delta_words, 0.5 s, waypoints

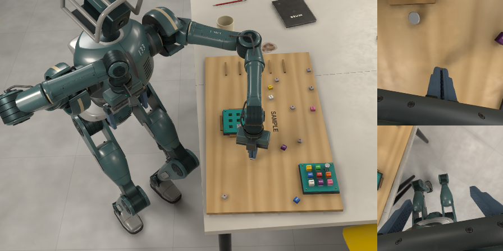R -270 1076 983, 0 100 0, -75 0 -66, 110. L 120 1395 1046, 0 100 0, 96 0 -28, 3. Base. Camera 1450, -6 76 65, 100 8 0

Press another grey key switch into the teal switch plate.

R right 0 L left 47 up 17 away 109 ccw 11 close 2 B500500500
